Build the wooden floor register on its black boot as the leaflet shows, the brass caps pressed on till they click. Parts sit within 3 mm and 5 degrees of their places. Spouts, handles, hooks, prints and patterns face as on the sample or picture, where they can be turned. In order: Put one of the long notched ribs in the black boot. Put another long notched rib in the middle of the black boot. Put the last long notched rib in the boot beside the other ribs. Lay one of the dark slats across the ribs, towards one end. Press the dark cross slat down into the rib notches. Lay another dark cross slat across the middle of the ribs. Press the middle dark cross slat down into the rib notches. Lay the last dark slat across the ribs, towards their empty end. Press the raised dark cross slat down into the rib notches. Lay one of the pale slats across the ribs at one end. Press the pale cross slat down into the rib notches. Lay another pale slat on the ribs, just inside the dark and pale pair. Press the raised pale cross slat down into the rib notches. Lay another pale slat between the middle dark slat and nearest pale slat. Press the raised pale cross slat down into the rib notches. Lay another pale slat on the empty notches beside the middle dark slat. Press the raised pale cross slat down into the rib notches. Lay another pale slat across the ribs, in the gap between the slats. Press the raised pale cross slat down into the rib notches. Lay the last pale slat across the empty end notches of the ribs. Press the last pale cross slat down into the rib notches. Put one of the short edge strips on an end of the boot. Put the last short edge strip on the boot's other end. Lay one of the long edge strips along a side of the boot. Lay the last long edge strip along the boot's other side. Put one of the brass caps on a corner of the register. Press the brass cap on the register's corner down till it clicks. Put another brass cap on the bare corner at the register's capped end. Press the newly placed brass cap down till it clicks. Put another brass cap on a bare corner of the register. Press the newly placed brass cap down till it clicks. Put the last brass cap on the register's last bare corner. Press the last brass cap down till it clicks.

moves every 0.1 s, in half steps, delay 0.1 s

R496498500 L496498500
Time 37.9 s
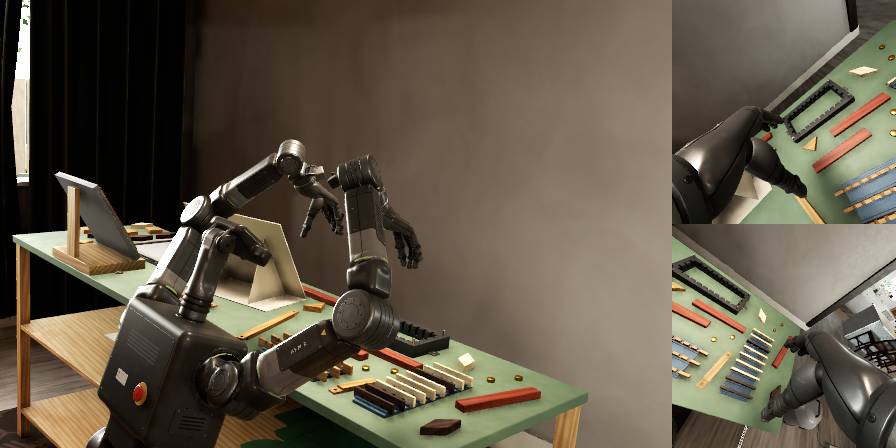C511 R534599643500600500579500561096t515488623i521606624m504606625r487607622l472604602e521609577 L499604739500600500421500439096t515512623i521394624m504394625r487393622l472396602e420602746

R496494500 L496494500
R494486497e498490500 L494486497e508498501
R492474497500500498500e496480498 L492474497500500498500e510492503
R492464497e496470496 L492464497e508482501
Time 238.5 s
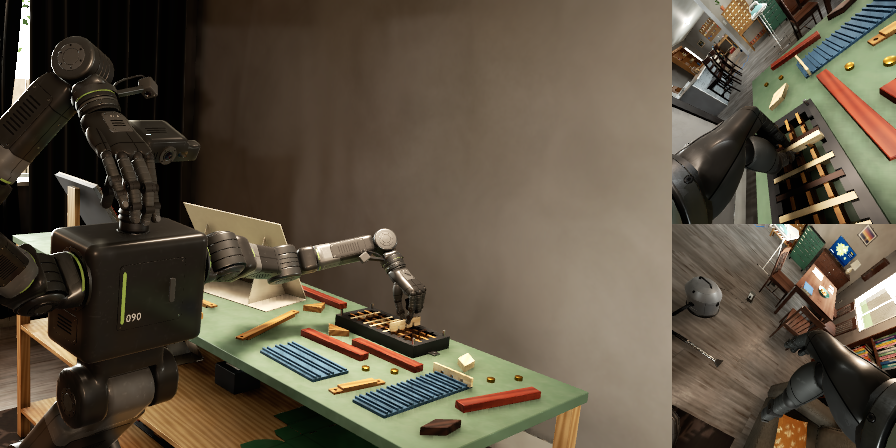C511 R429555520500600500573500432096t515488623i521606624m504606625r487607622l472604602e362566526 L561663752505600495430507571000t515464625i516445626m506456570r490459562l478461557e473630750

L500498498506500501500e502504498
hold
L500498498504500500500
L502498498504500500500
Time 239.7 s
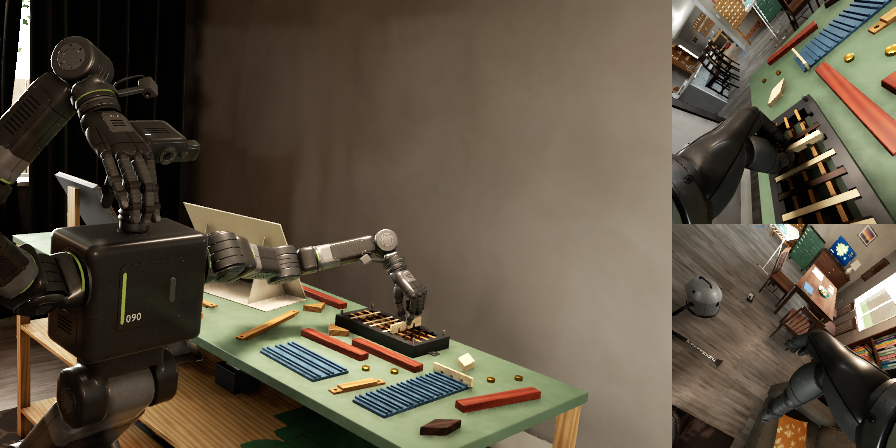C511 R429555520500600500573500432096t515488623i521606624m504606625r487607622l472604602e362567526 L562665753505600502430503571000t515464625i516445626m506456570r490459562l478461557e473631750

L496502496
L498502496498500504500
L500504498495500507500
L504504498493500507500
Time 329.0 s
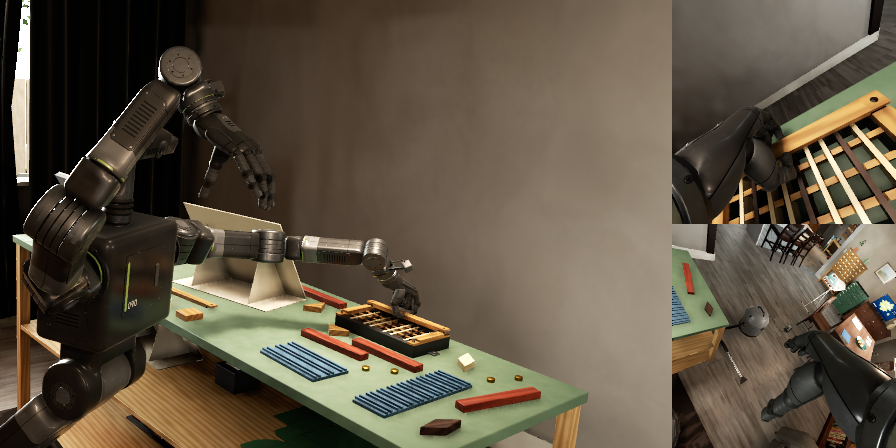C511 R462555562500600500595500469096t515488623i521606624m504606625r487607622l472604602e399567540 L563670773510599489427500432011t518471607i518437608m507455562r490457556l478458550e461622771

L498496498
hold
hold
L498496500500500502500
L500496502
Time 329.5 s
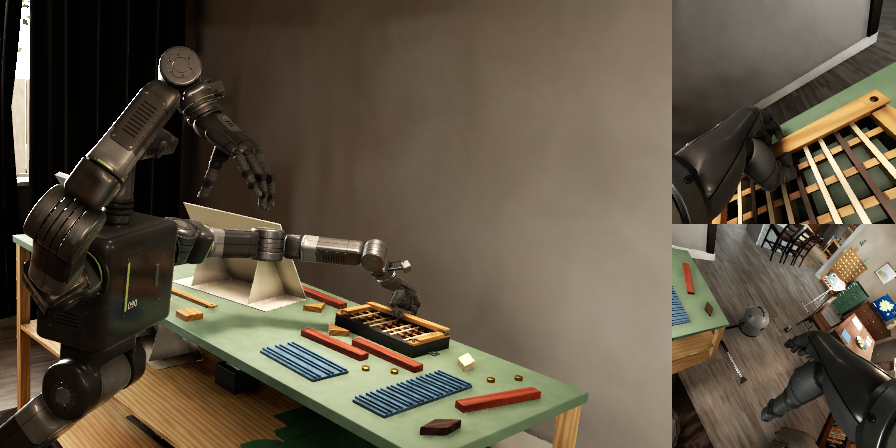C511 R462555562500600500595500469096t515488623i521606624m504606625r487607622l472604602e399567540 L563670773511599488427500432011t518471607i518437608m507455562r490457556l478458550e461622771

L500498502502500502500t498494497
L498498502502500502500
L496498500
L498498498
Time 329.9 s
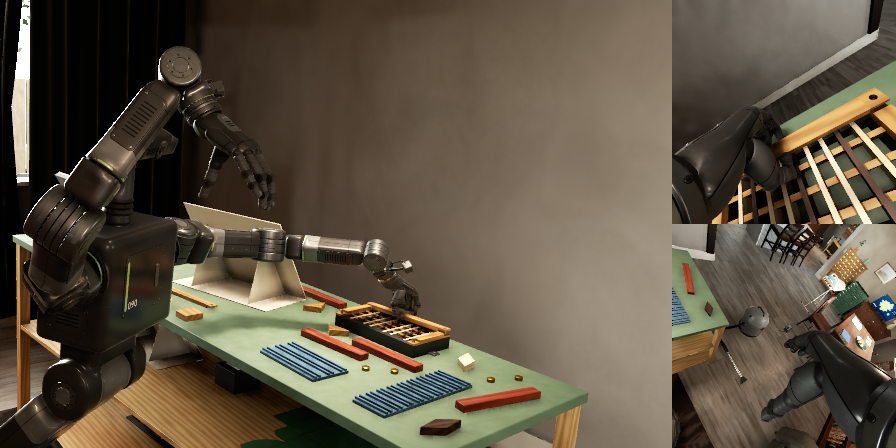C511 R462555562500600500595500469096t515488623i521606624m504606625r487607622l472604602e399567540 L563671774509599489427499432011t518471607i518437608m507455562r490457556l478458550e462622770

L498500498
L498500500498500498500
L496502500
L496502500
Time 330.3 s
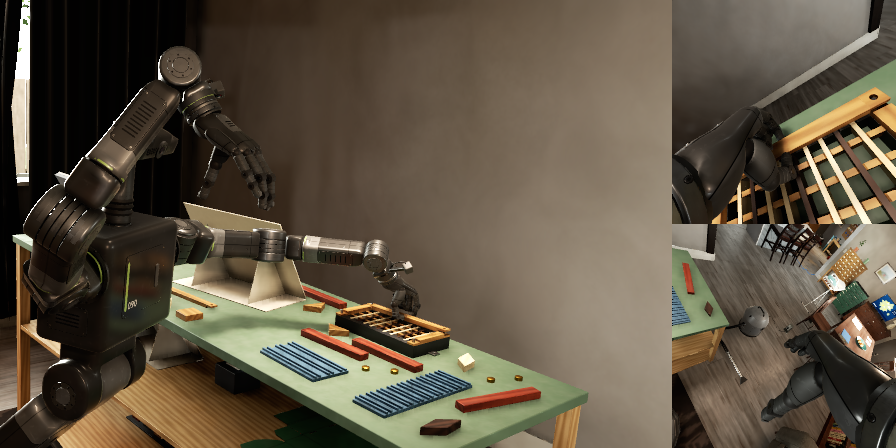C511 R462555562500600500595500469096t515488623i521606624m504606625r487607622l472604602e399567540 L563671774509599489427499432011t517471607i518437608m507455562r490457556l478458550e462622770

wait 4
Lt499495498i501507497
Lt499498499i500503499
Lt500501500i500499500
Lt500502500
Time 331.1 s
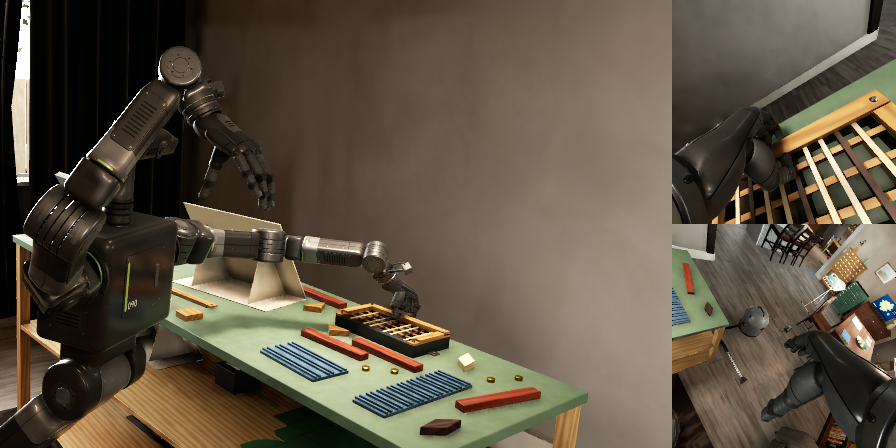C511 R462555562500600500595500469096t515488623i521606624m504606625r487607622l472604602e399567540 L563672773510599488427499432011t517471607i518437608m507455562r490457556l478458550e461622770

Lt500503500i500498500
Lt500503500i500498500
Lt499504500i499494500m500501502r500501501l500501501
Lt499502499m500501506r500501502l501503503
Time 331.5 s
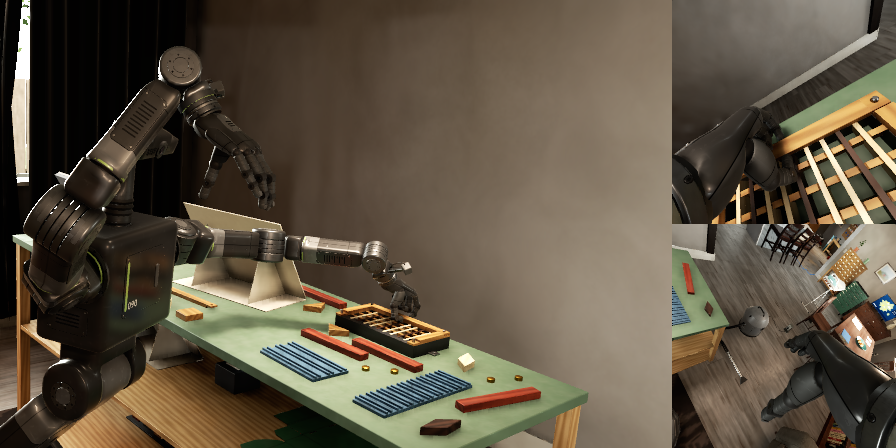C511 R462555562500600500595500469096t515488623i521606624m504606625r487607622l472604602e399567540 L563672774510599488427499432017t517476607i518433608m507455563r490457556l478458551e461622770

Li499497499m500500507r500502506l500501504
Lt500500499m500500506r500501504l501502504
Lm500500506r500503504l501501505
Lr500502503l501501504
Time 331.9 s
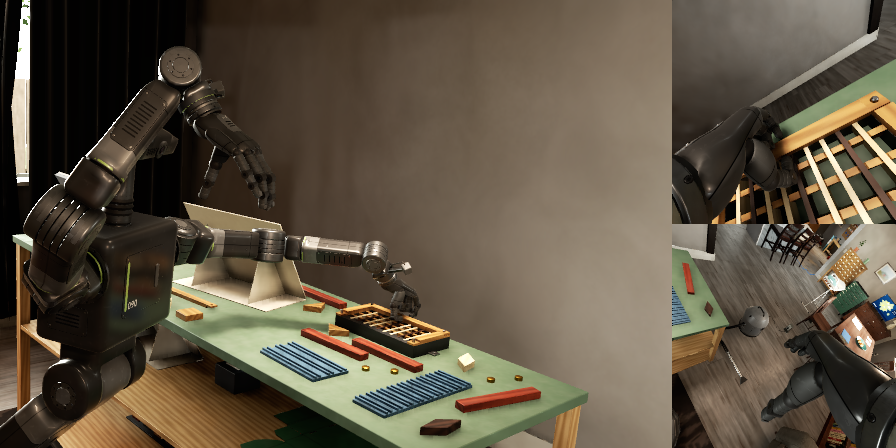C511 R462555562500600500595500469096t515488623i521606624m504606625r487607622l472604602e399567540 L563672774510599488427499432019t516477606i517430607m507456571r490460561l478461556e461622770

Lm500501503r500501503l500500503
Lr500500502l500500502
Lm500500501r500500502
L498494498t500502500i500498500r500499502
L498482498
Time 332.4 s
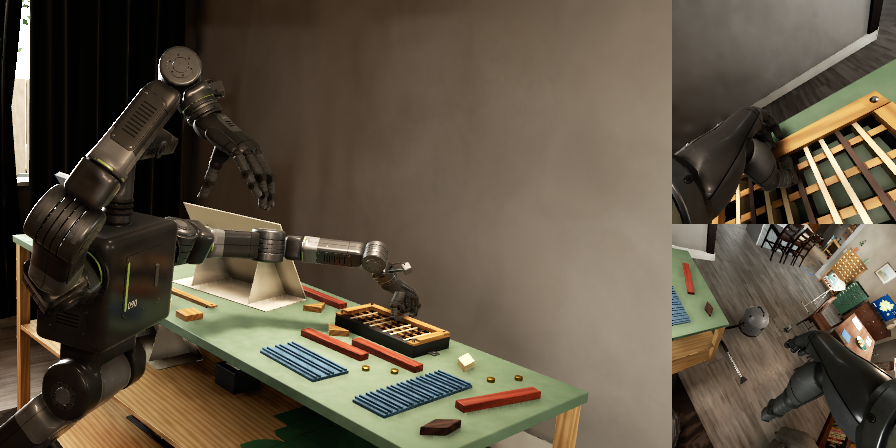C511 R462555562500600500595500469096t515488623i521606624m504606625r487607622l472604602e399567540 L563672774510599488427499432019t517477606i517430607m507456574r490461565l478461559e461622770

L496466500
L492452499500502500500
L482444498502506504500
L462440496507512511500
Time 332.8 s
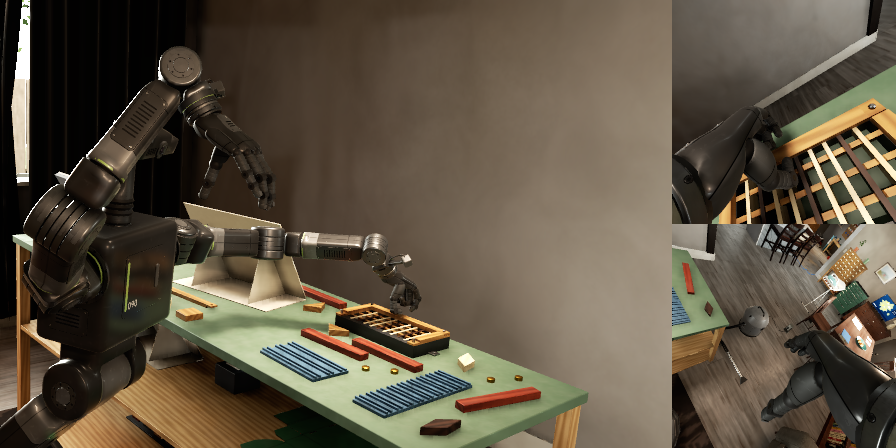C511 R462555562500600500595500469096t515488623i521606624m504606625r487607622l472604602e399567540 L562664774508599488426498433021t517479606i517428607m507456574r490460566l478461559e460620772

L438440497510518515500
L420448495512524517500
L408456496512526519500
L402468493512528519500
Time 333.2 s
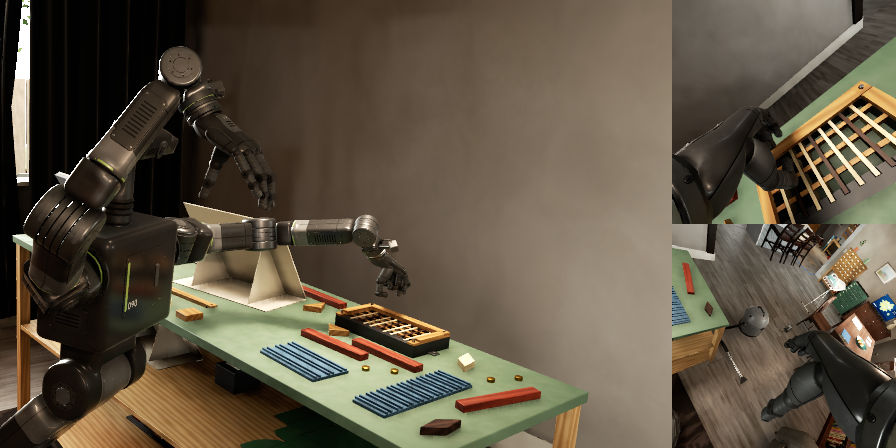C511 R462555562500600500595500469096t515488623i521606624m504606625r487607622l472604602e399567540 L547654773496600496417494445021t517479606i517428607m507456574r490460566l478461559e451615779

L396476492512530517500
L392486492513532514500
L388492493511534511500
L388502493509534507500
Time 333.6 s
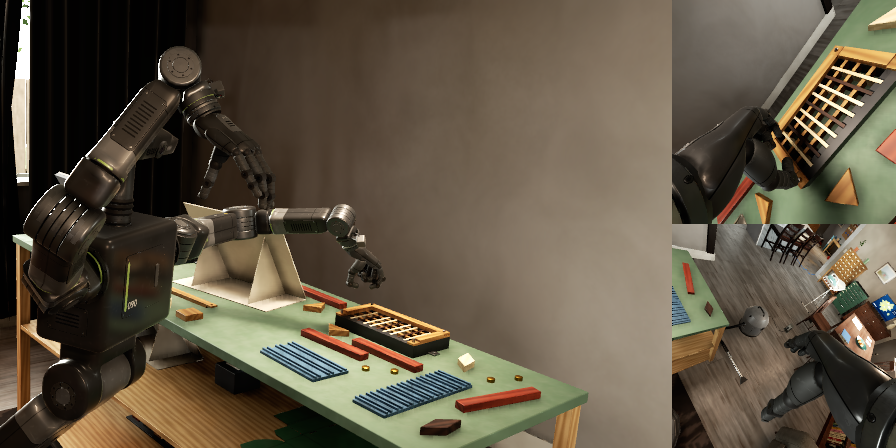C511 R462555562500600500595500469096t515488623i521606624m504606625r487607622l472604602e399567540 L528651773488599506409491460021t517479606i517428607m507456574r490460566l478461559e440611785

L390510494508532503500
L398518492506530499500e387460519
L410520494502526496500
L428518494501522494500
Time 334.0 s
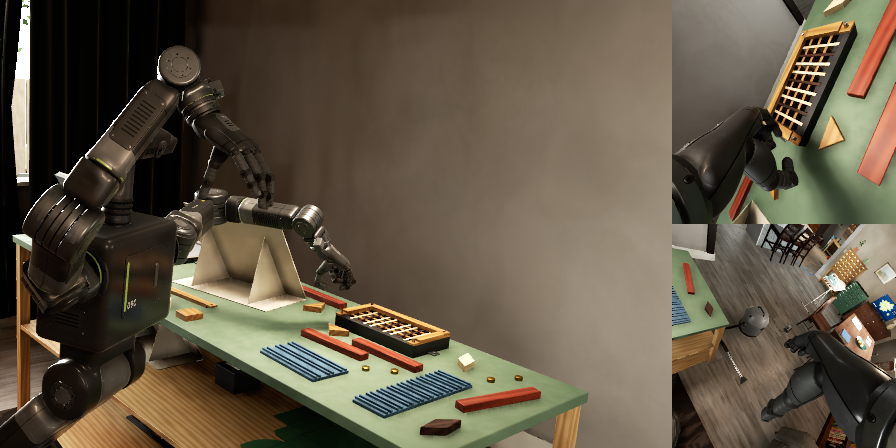C511 R462555562500600500595500469096t515488623i521606624m504606625r487607622l472604602e399566540 L505654772490598515402493483021t517479606i517428607m507456574r490460566l478461559e413600791

L448516496500516496500
L472508497
L492502497
hold
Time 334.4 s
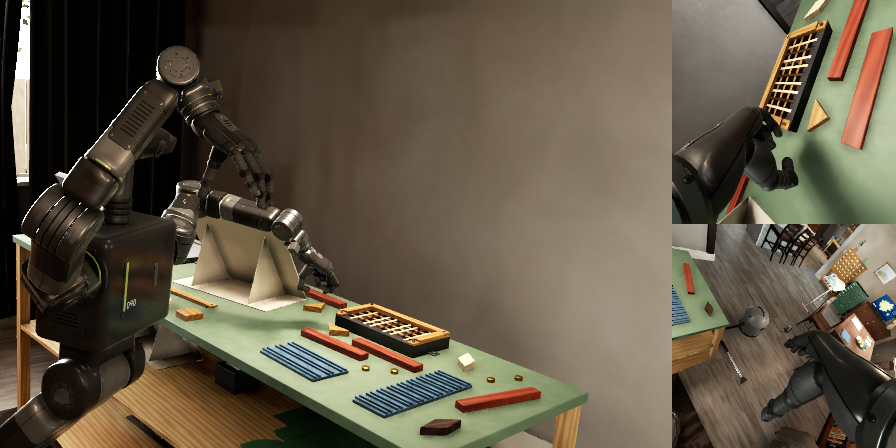C511 R462555562500600500595500469096t515488623i521606624m504606625r487607622l472604602e399567540 L498656772493599516401495490021t517479606i517428607m507456574r490460566l478461559e404597791

hold
hold
hold
L502498500
L502500500
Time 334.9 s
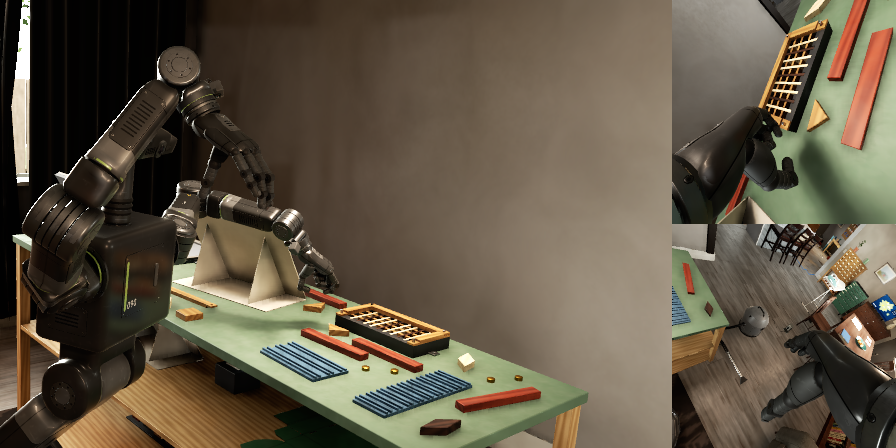C511 R462555562500600500595500469096t515488623i521606624m504606625r487607622l472604602e399567540 L498656772493599516401494490021t517479606i517428607m507456574r490460566l478461559e405597791

hold
hold
hold
B500500503
B501498511
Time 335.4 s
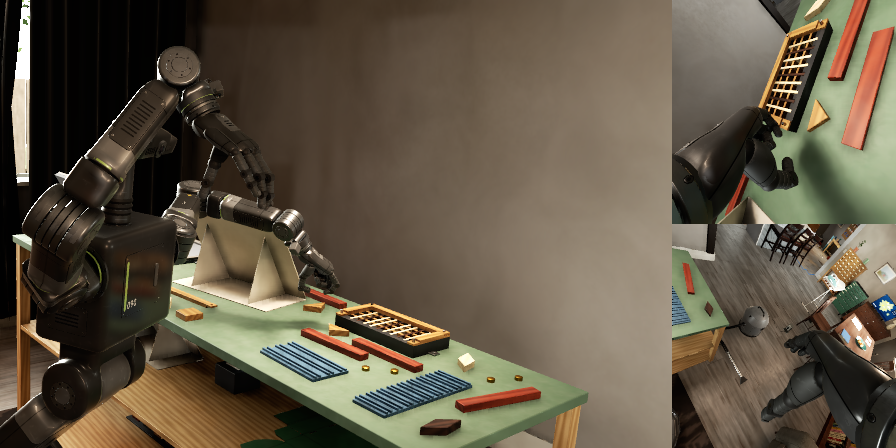C511 R462555562500600500595500469096t515488623i521606624m504606625r487607622l472604602e399567540 L498656772493599516401494490021t517479606i517428607m507456574r490460566l478461559e404597791

B503496523
B505493535
B507491547
B508489558
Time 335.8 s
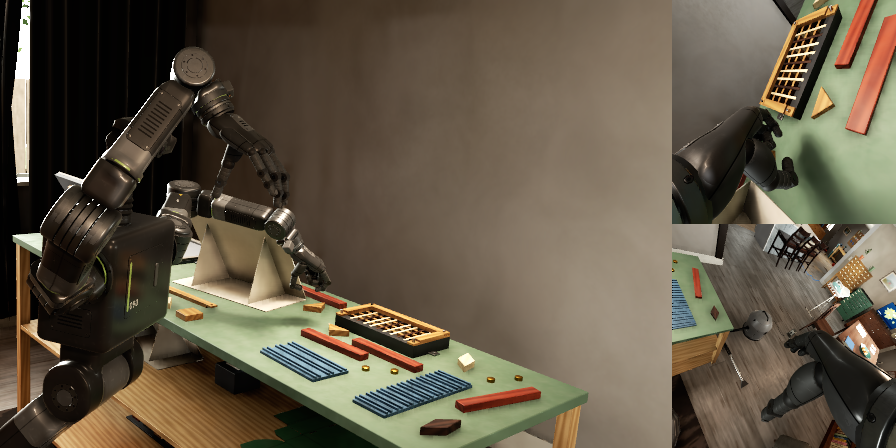C511 R471554567500600500598500478096t515488623i521606624m504606625r487607622l472604602e411567539 L488656779491599515402494481021t517479606i517428607m507456574r490460566l478461559e393597790

B509489566
B510488573
B511487577
B511486581
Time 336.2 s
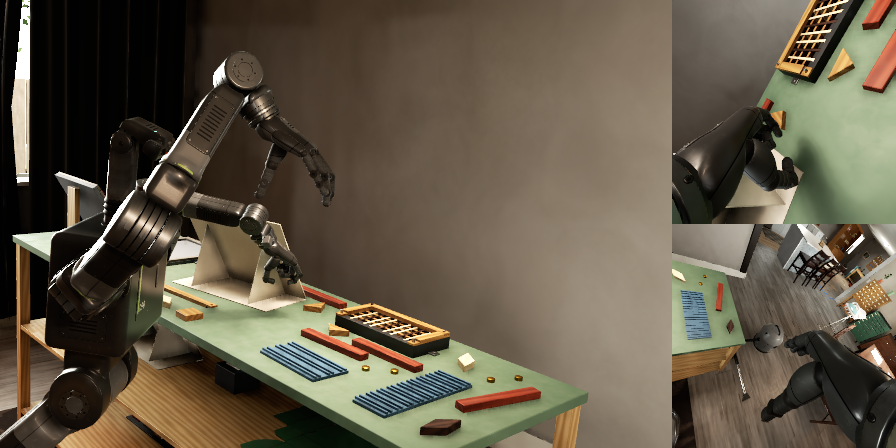C511 R491555581500600500600500498096t515488623i521606624m504606625r487607622l472604602e437567541 L464656792489599513408494461021t517479606i517428607m507456574r490460566l478461559e369597783

B511485582
B512485582
B512486579
B511487574
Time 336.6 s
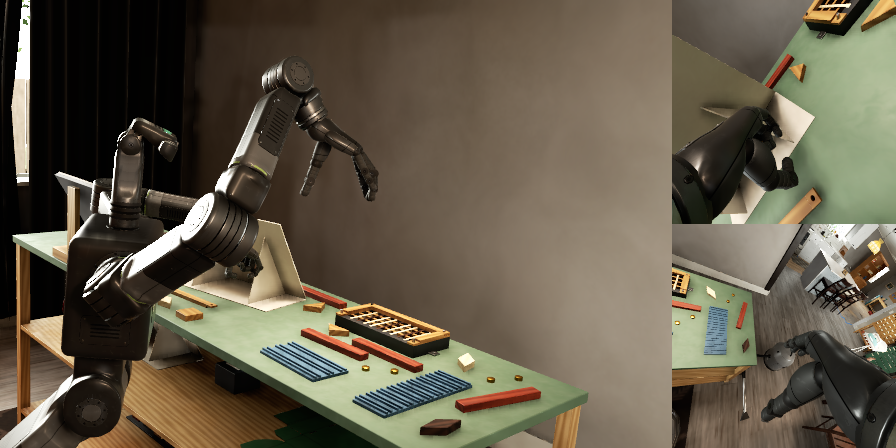C511 R509555600500600500598500521096t515488623i521606624m504606625r487607622l472604602e466566550 L435656800486599510419495441021t517479606i517428607m507456574r490460566l478461559e344597770

B509488568
B508490558
L500498500 B506492548
B505494538
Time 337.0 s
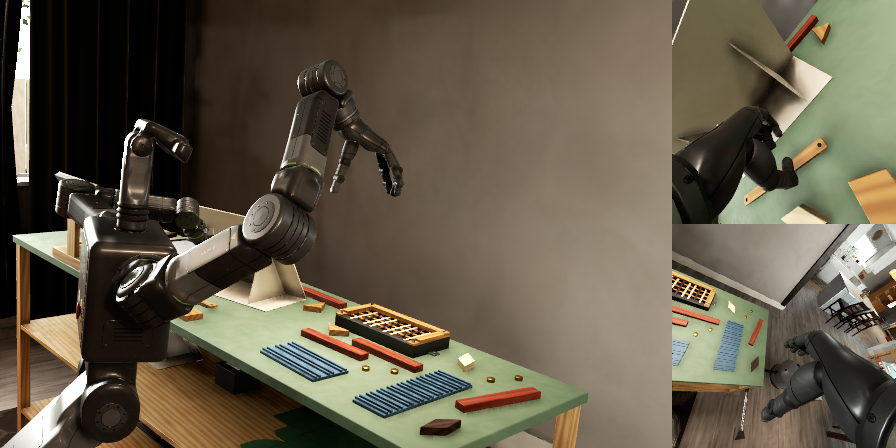C511 R519555618500600500593500538096t515488623i521606624m504606625r487607622l472604602e486566560 L412656802485599507431494428021t517479606i517428607m507456574r490460566l478461559e328597756

B503495525
B502497513
hold
hold
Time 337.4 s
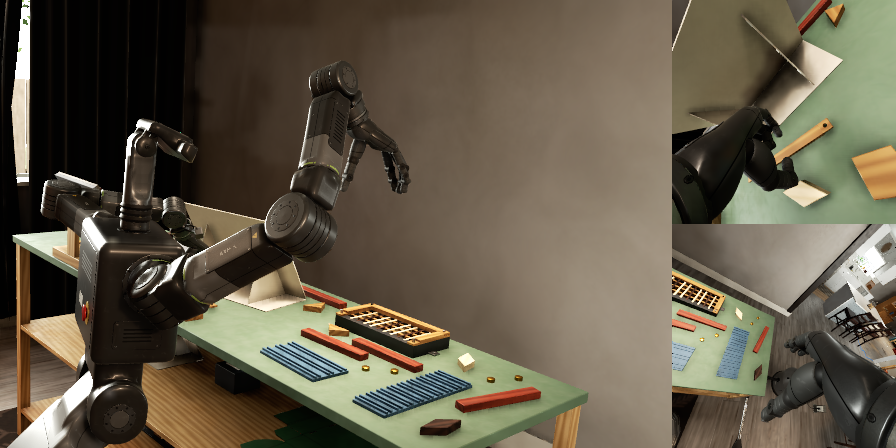C511 R522555623500600500591500542096t515488623i521606624m504606625r487607622l472604602e491566564 L405656802484599507434494425021t517479606i517428607m507456574r490460566l478461559e324597752

hold
hold
hold
hold
L495496511502502498500
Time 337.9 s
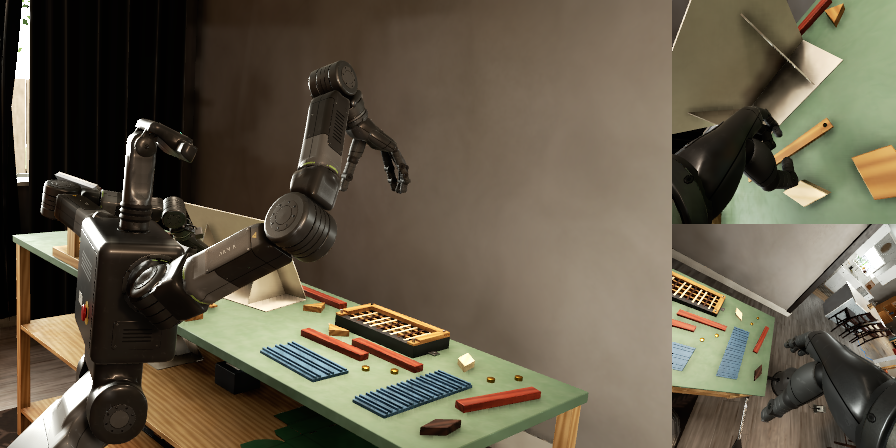C511 R522555623500600500591500542096t515488623i521606624m504606625r487607622l472604602e491566564 L405656802484599507434494425021t517479606i517428607m507456574r490460566l478461559e324597752

L485496526503502494500
L475498545503502490500
L469504561499502488500
L462522572494502485500
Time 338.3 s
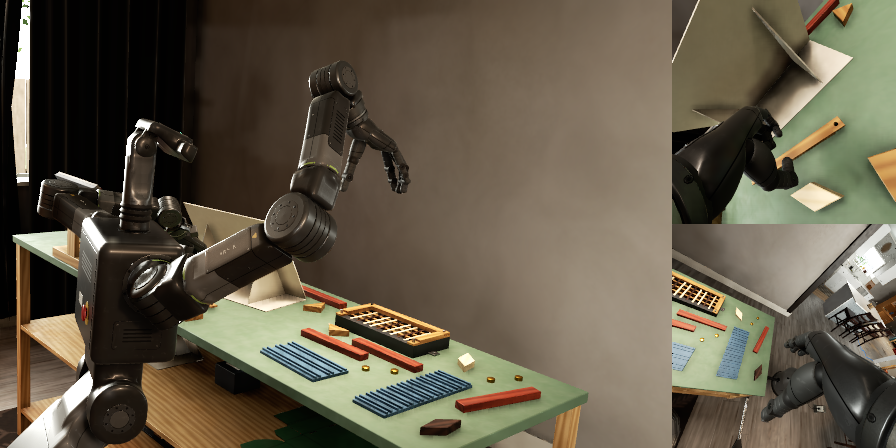C511 R522555623500600500591500542096t515488623i521606624m504606625r487607622l472604602e491567564 L402656808489599508433499426021t517479606i517428607m507456574r490460566l478461559e322597750

L462542572488502483500
L472556555489500487500
L484558532493500491500
L495546511
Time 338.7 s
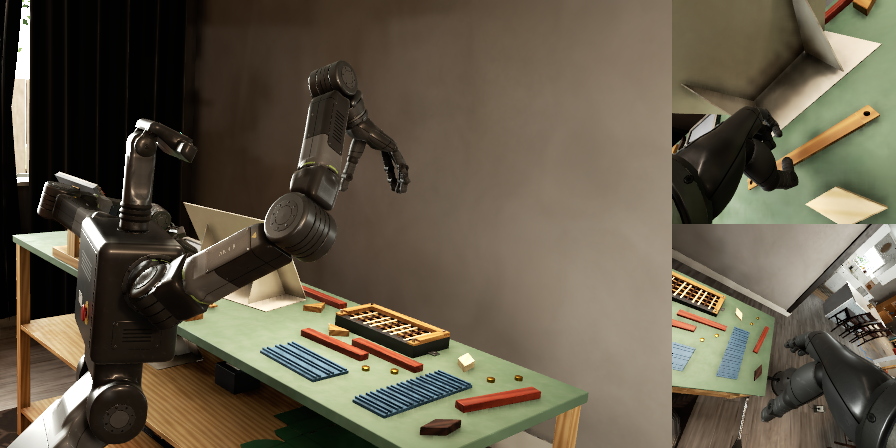C511 R521555623500600500591500542096t515488623i521606624m504606625r487607622l472604602e491567564 L395667822500600500432500427021t517479606i517428607m507456574r490460566l478461559e323599752

L500528502e502514504
L502514496e502506502
L502506498e502502502
L502502498
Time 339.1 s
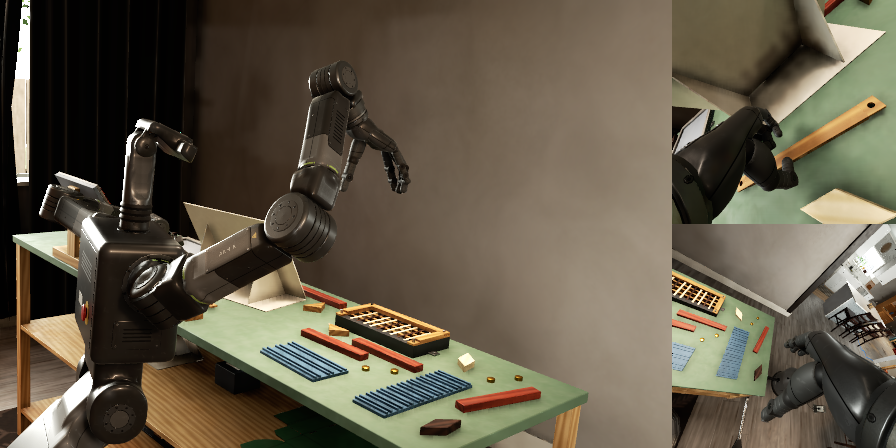C511 R522555623500600500591500542096t515488623i521606624m504606625r487607622l472604602e491567564 L395672822500600500432500427021t517479606i517428607m507456574r490460566l478461559e324601753

L502500498
L502500498
hold
hold
L502510498
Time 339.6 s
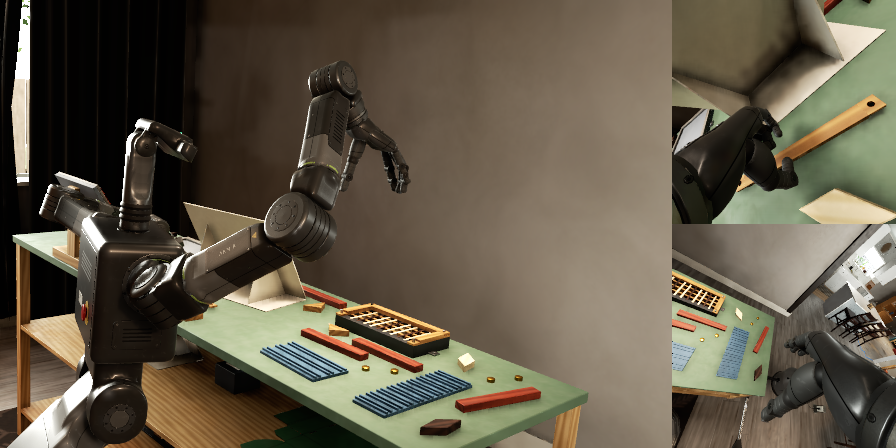C511 R522555623500600500591500542096t515488623i521606624m504606625r487607622l472604602e491566564 L395672822500600500432500427021t517479606i517428607m507456574r490460566l478461559e324601753

L500522498
L500530498
L500530500
L502528498
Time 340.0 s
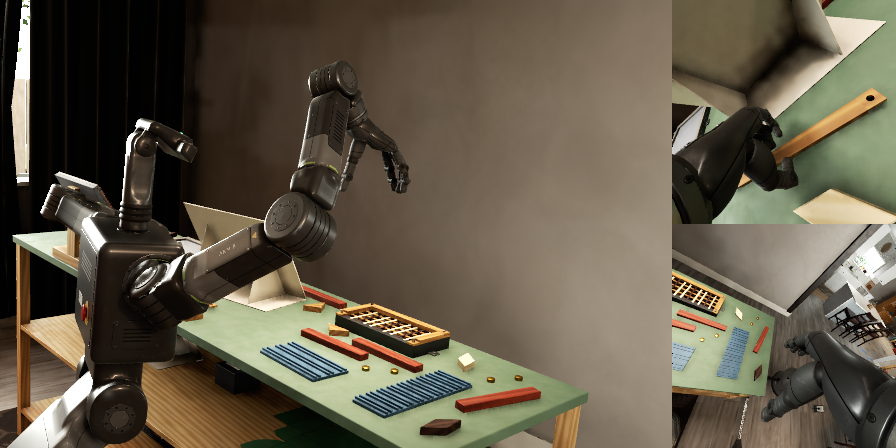C511 R522555623500600500591500542096t515488623i521606624m504606625r487607622l472604602e491566564 L395677822500600500432500427021t517479606i517428607m507456574r490460566l478461559e325601754

L502522498
L502512498
hold
hold
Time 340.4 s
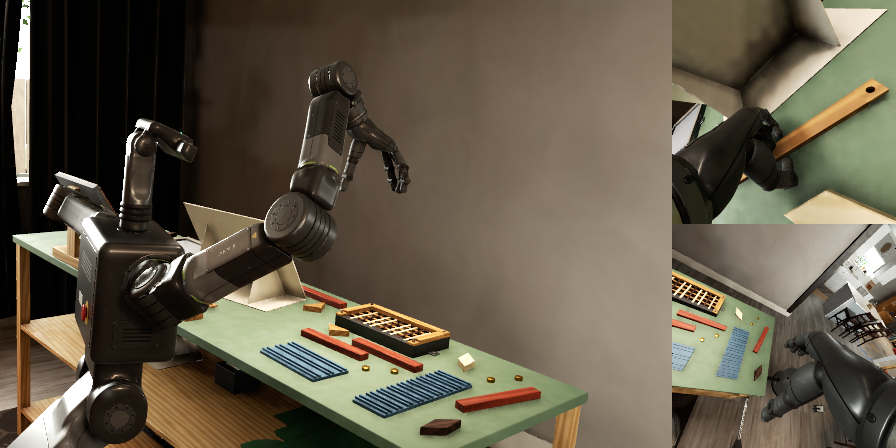C511 R522555623500600500591500542096t515488623i521606624m504606625r487607622l472604602e491566564 L395681822500600500432500427021t517479606i517428607m507456574r490460566l478461559e326601755

L502496498
Lt500497500i500502500
Lt500495500i500505500
hold
Lt501497500i501505500
Lt501498500i501505500
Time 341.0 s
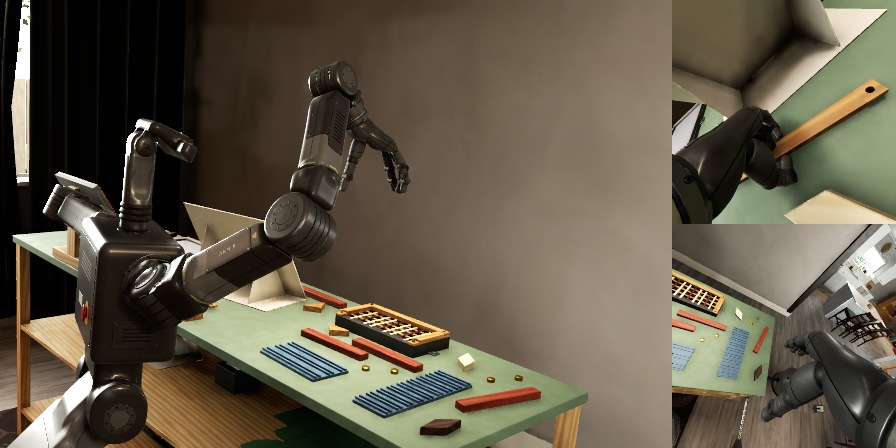C511 R522555623500600500591500542096t515488623i521606624m504606625r487607622l472604602e491567564 L395681822500600500432500427015t517474606i517433607m507456574r490460566l478461559e326601755

hold
Lt500498500i500505500
Lt500501500i500501500
Lt500497499i500503499m500500498r500500499l500499499
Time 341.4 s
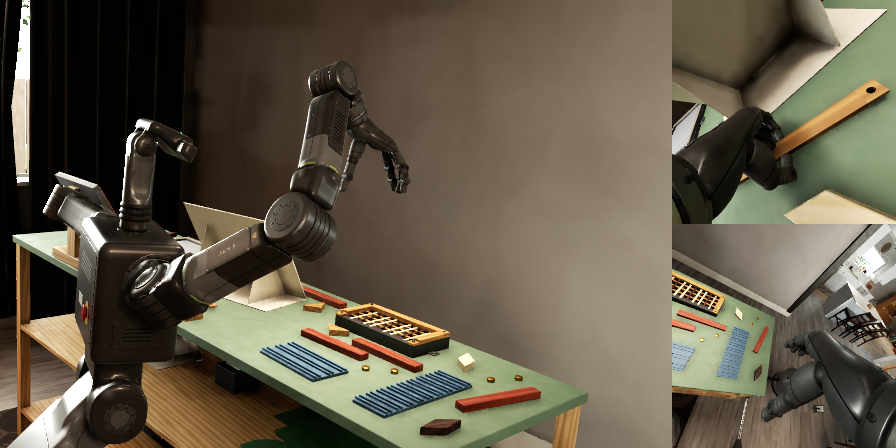C511 R522555623500600500591500542096t515488623i521606624m504606625r487607622l472604602e491566564 L395681822500600500432500427012t517474606i518437608m507456574r490460566l478461559e326601755

Lt500494498i501505497m500500497r500500497l501500497
Lt500493497i501506496m500500497l501499497
Lt501492497i502508496m500500497r500500497
Lm500500497r500500497l501499498
Lm500500497l500500498
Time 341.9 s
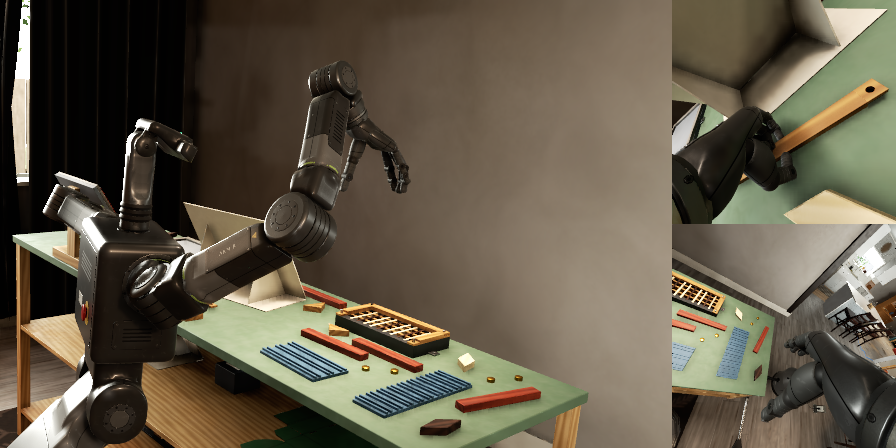C511 R522555623500600500591500542096t515488623i521606624m504606625r487607622l472604602e491566564 L395681822500600500432500427010t518471606i518436608m507456570r490460562l479460556e326601755

Lt500493497i501509496m500500497r500500497l500500498
L502496498
L502486498m500500497r500499497l500499498
L502472500
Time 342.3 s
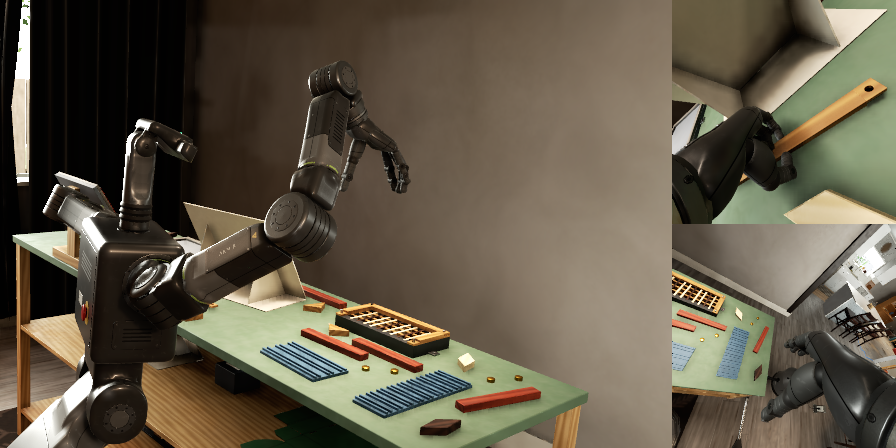C511 R522555623500600500591500542096t515488623i521606624m504606625r487607622l472604602e491566564 L395681822500600500432500427010t518471606i518436608m507456567r490460559l479460554e326601755

L500460500m500500497r500499498l500499498
L502450498
L507434495500500502500
L515422490498500502500m500499499r499499499l500499499e491498491
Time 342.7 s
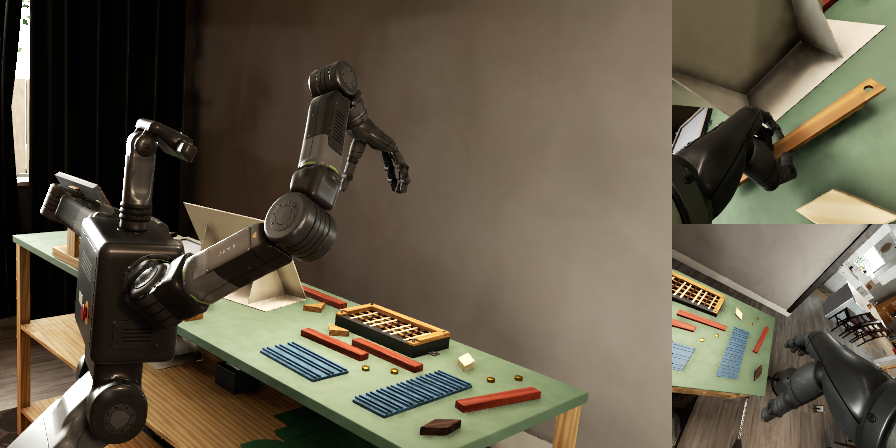C511 R521555623500600500591500542096t515488623i521606624m504606625r487607622l472604602e491567564 L395670822500600500432500427010t518471606i518436608m507456564r490459557l478459552e324600753

L543424475496502504500e502504502
L573434462495502506500
L594452452495504507500r500498499
L602466449495502506500
